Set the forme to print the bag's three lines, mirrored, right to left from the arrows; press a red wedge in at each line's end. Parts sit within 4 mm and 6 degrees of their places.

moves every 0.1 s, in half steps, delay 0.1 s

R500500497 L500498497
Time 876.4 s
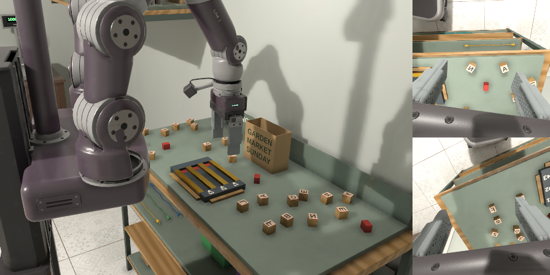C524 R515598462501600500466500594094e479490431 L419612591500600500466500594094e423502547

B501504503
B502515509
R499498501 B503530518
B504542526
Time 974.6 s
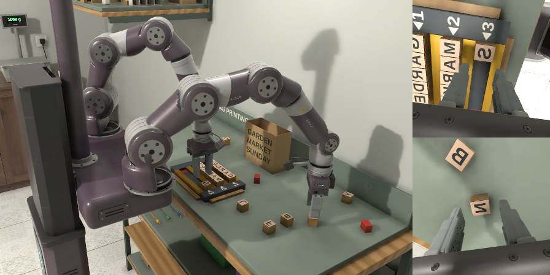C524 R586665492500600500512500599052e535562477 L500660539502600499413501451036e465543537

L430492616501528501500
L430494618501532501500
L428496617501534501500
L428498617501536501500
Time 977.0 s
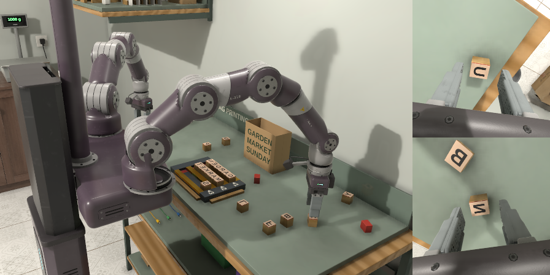C524 R585665492500600500512500599052e535562477 L430665659500600499423501563052e424564606

hold
hold
L501496499
L501496496
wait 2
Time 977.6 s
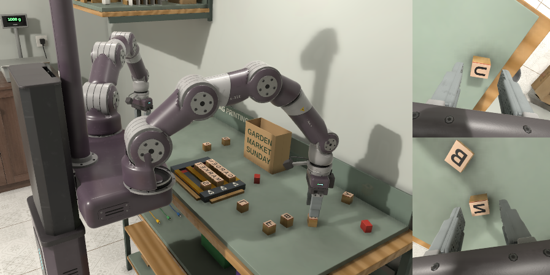C524 R585665492500600500512500599052e535562477 L430665658500600500423500563052e425564605

hold
L501512499501500501492
L501526499
L501534499
L499534499
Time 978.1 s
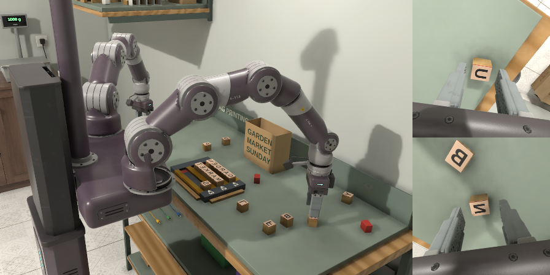C524 R585665492500600500512500599052e535562477 L430668659499600500423499563044e425565606

L499524499
L497512497500500500460
L500502497500500500460
L500500497500500500490
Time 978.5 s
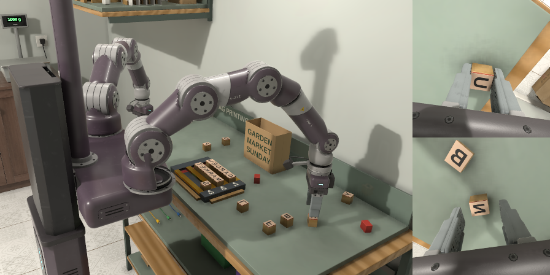C524 R585665492501600500512500599052e535562477 L430673659499600500423500563029e425569608

L500500497500500500490
L499496496500500500490
L499482496
L500460497
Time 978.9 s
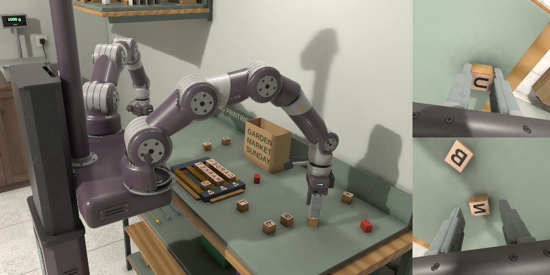C524 R585665492500600500512500599052e535562477 L430673658499600500423500563029e425569607

L503434491500508500500
L510420479500516500500
L532436442500526500500
L554458404499536499500
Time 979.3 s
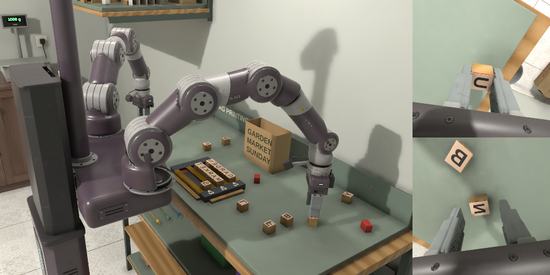C524 R585665492501600500512500599052e535562477 L432660655499600501428499569029e425560603

L563476389497544500500
L565484382497548500500
L565490382497552500500
L565494382499556499500
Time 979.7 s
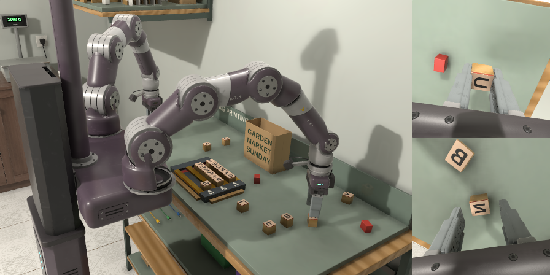C524 R586665492500600500512500599052e535562477 L446655632499600501454499589029e432547590

L565496382499558499500
L565496382497560500500
L565498382497562500500
L565498382496564499500
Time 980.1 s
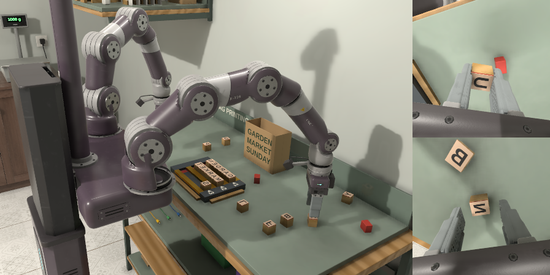C524 R585665492500600500512500599052e535562477 L460655607499600501496499600029e440540576

L563500383497562497500
L565500382497562497500
L565500382497560500500
L566500383497556500500
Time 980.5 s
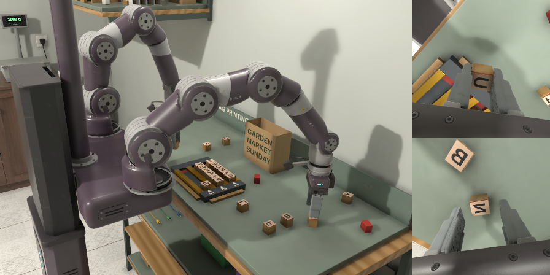C524 R586665492500600500512500599052e535562477 L474655582499600501541499591029e447537563

L565502382497554497500
L565502382497550497500
L563504383496546499500
L562508387496540499500
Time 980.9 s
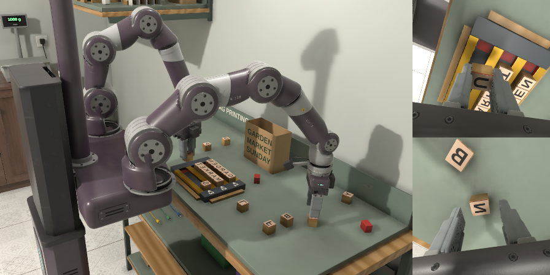C524 R586665492500600500512500599052e535562477 L488655557499600502572499569029e455537549

L549522409496530499500
L534536436497520500500
L518542467499510499500
L505538489
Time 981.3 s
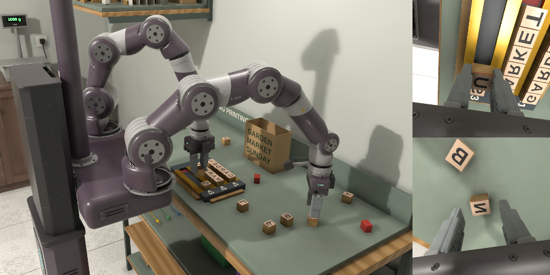C524 R586665492500600500512500599052e535562477 L498661540498600501584501554029e464542539

L499524499
L497508500
hold
hold
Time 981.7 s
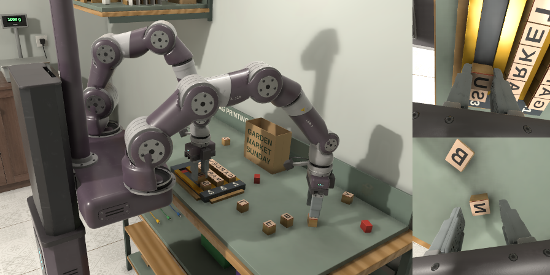C524 R586665492500600500512500599052e535562477 L498666540499600500585500553029e468546538

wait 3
L497498503
hold
hold
L497500500
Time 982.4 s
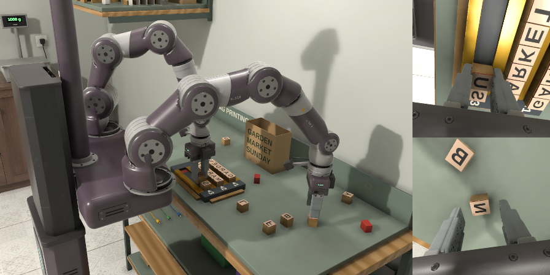C524 R586665492500600500512500599052e535562477 L498665540499600500585500553029e468546539

hold
R500500500500500500492 L500500497
R501502499500502500500 L503500494501502499500
R503506497 L504504493
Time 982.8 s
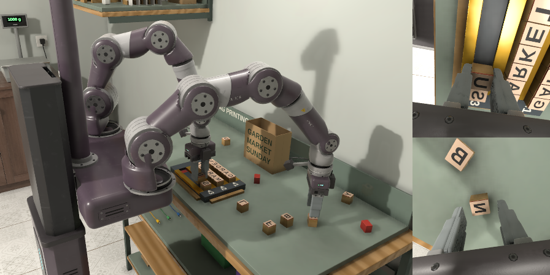C524 R586665492500600500512500599044e535562477 L498666539499600501585500553029e468546538

R503512497500502500500 L501510496
R503518500500502500500 L500512497
R501520499 L500514497
R500520500499502499500 L501512496
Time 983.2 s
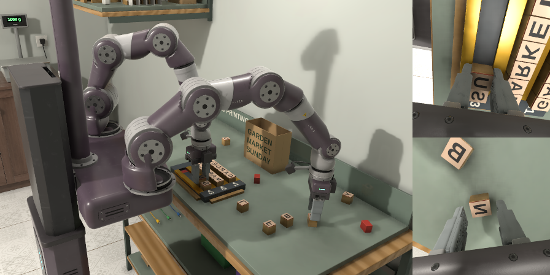C524 R587669491500600500513500599044e537565477 L499668538500600501585500553029e469548538

R499520499 L500510494
R497516500500500500500 L499506496
R497508500
R497504500500500500460 L497500500500500500510
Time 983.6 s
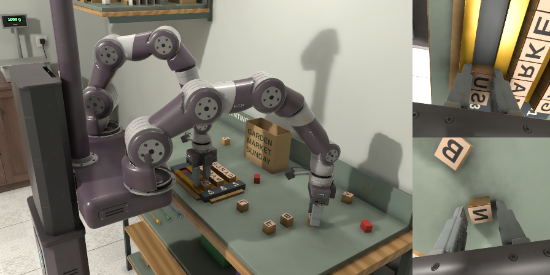C524 R587673491500600500514500599044e538568477 L500670538500600501585499552029e471550537

R497500500500500500460 L497500500500500500507
R499498501500500500471
hold
R497488500 L499488501
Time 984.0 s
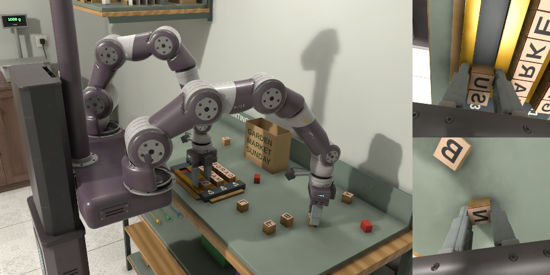C524 R587673491500600500514500599029e538569477 L500670538500600501585500552036e471550537

R497470500 L499472501
R494446503500494500500 L500458511
R489424506500482500500 L506450534
R462424522500466500500 L514456566501502499500
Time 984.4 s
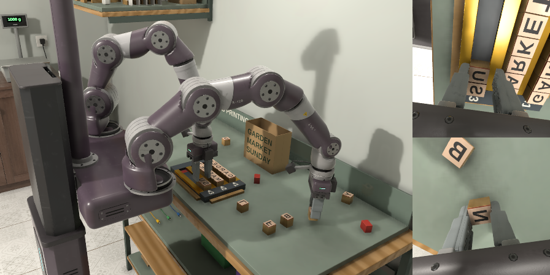C524 R587666491500600500511500599029e536564477 L501664539500600501585499552036e468546537

R423446545500450500500 L523474600501502496500
R395468562499436501500 L527488624501504496516
R385482570500426503500 L530494632503504494500
R382490570500418503500 L530496632504504496500
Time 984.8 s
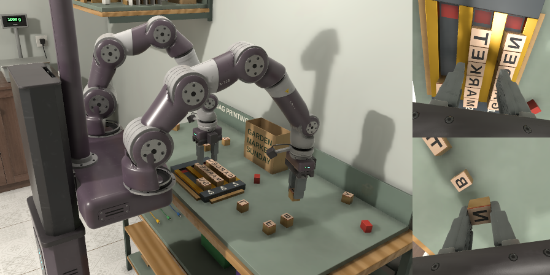C524 R570655501501600499471501596029e526551481 L506659561502600501586497551052e466544548

R382494567500414503500 L532496631506504494500
R384496565500412503500 L532498631504506493500
R388496564500412503500 L530498630504506493500
R386498565500410503500 L533500632504504493500
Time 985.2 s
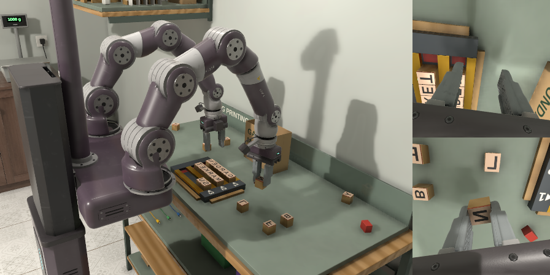C524 R546654516501600499420501560029e513543489 L513658589506600502588493547052e468549563

R386500565501412504500 L532500631504504493500
R384502565501412504500 L532502631506504494500
R385502567503416503500 L532502628506504494500
R385504567501424501500 L529508617506504494500
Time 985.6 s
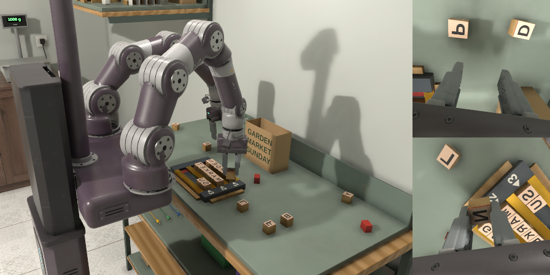C524 R522654531501600499400501498029e500540498 L520658618510599504589489544052e470559578

R384506565500432503500 L524516596
R398516557500442503500 L519524563503502497500
R423530542503458503500 L513532529
R452542526503476503500 L507530507
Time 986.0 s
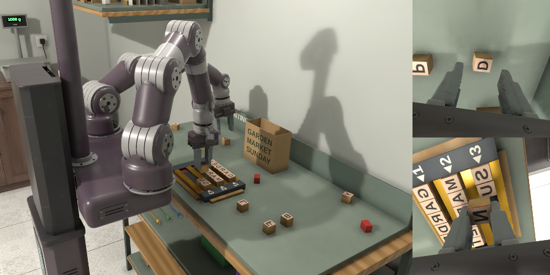C524 R499657544501600499412500453029e487541506 L524662636512599504590487542052e472574589

R480544509501490501500
R494532500
R497514497
hold
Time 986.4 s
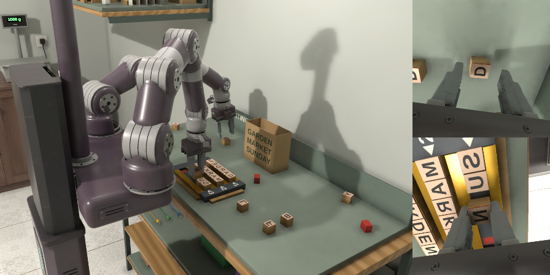C524 R495665546500600499415500447029e485547512 L525665636512599505590487542052e473578590

hold
L500498497
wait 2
R501500496 L500496494
L501496493
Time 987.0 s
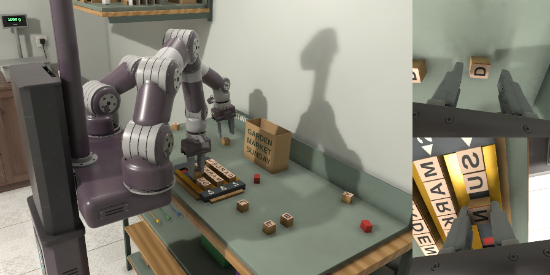C524 R495665546500600500415500447029e485548512 L525665636512599505590486542052e473578590

R501498496
hold
hold
R501502493
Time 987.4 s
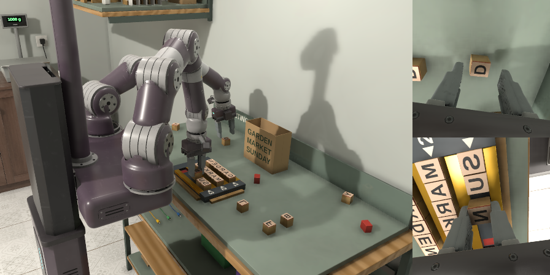C524 R495665546500600500415500447029e485548512 L525665636512599505590486542052e473578589

R503504489499500499500 L499500499501500499494
R503508489 L499508499
R501510493 L497514500
R501512493 L497520500500498500500
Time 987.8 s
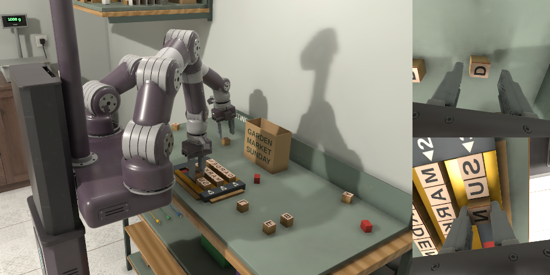C524 R496666545501600499415500447029e485548513 L525666636513599506589486542052e473578590

R501512493 L500522500
R501512493 L501522499
R503508491 L501518499
R501504493 L500510497
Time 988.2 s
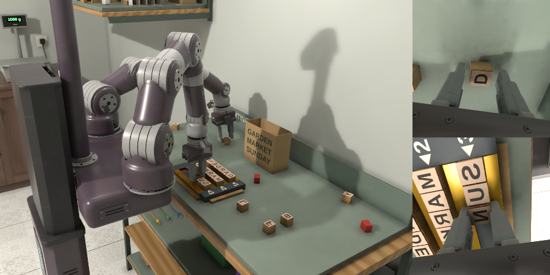C524 R496669544501600499415500447029e486550514 L525671636513599506589486543046e474582590

R501500496500500500510 L500504497503500500460
R500500497500500500507 L500502497503500500460
R500498497 L500500497500500500490
L500502497500500500490
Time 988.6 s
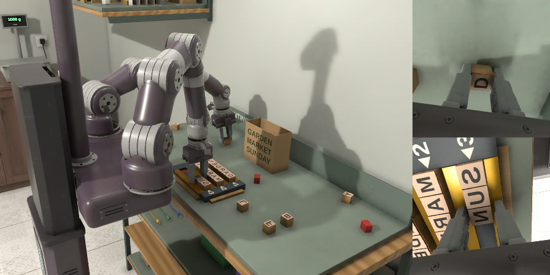C524 R497670543500600499415500447036e486551514 L525673636513599507589485543030e474584590

R500496500 L499500499500500500490
R500482500 L497488497500500500490
R503464497 L496474496500500500490
R520454491500506497500 L494452494
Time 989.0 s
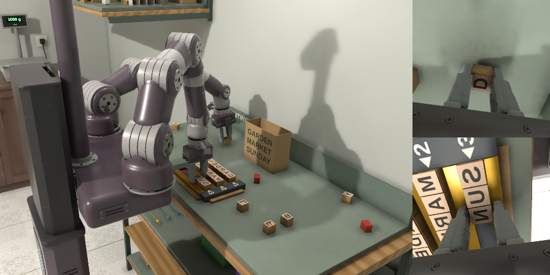C524 R497668544500600499415500447036e486550513 L525672636512599506589486543029e474583590

R544452487504512496500 L491436489
R577464480506522494500 L484434471499498501500
R609480474508530491516 L475438448497498503500
R625492471511536491500 L468454421497498506500
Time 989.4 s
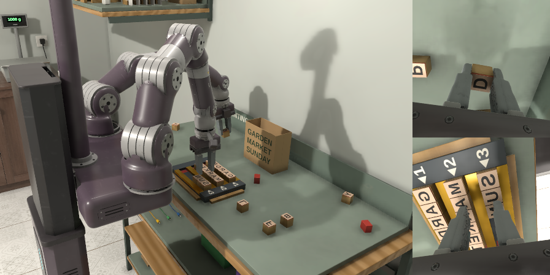C524 R506659541503600501411503455036e490543506 L523661634513599506589486544029e472572588

R625496471513540490500 L462474404497496506500
R627496473514544488500 L459486396497496506500
R628496471517546488500 L457490395494496506500
R628496471518548490500 L457494395494496506500
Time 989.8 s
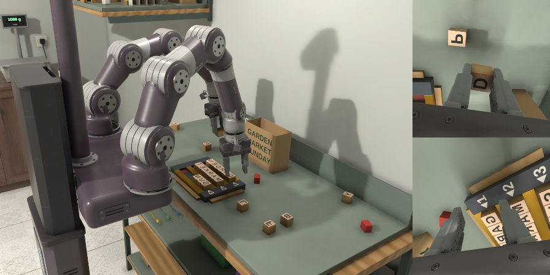C524 R533658536510599509402512483052e502544500 L516654615510599506588488546029e467555577

R630498473520550491500 L459498393496496507500
R628498474522550491500 L460498395496496507500
R627498473524550493500 L459500396496496507500
R630498473525548494500 L457500395496496504500
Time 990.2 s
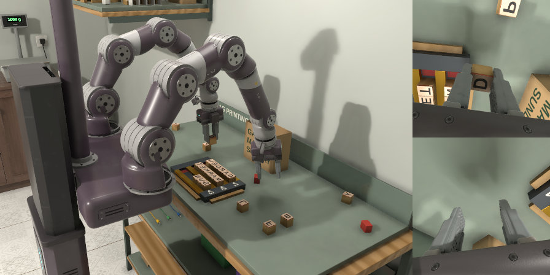C524 R561658530520596518404516521052e515548493 L508654593506600504587493549029e464546566

R628498474524546495500 L459502396496496504500
R628498474524544495500 L459502396496496507500
R628498474524542498500 L459504396
R625500474524536498500 L460506400496498504500
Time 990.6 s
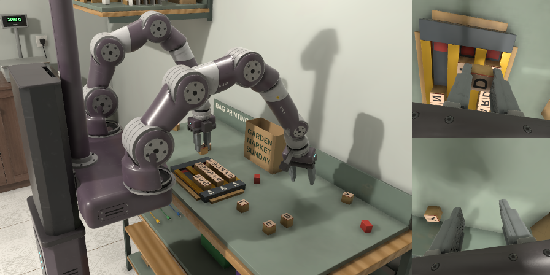C524 R589657524530592526417512555052e526557487 L499654571503600502586496552029e461540555

R620504477521530498500 L463512409496496504500
R603512486516524498500 L474528435
R579524496511518497500 L485540466
R550530506507510498500 L493540487
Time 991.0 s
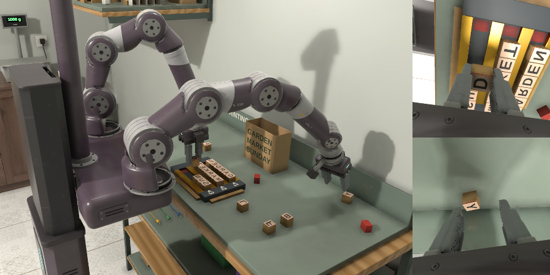C524 R614659519536588532432501573052e538571482 L492658553500600501585499553029e460539546

R524530512 L496530496
R507518510 L496516499
hold
hold
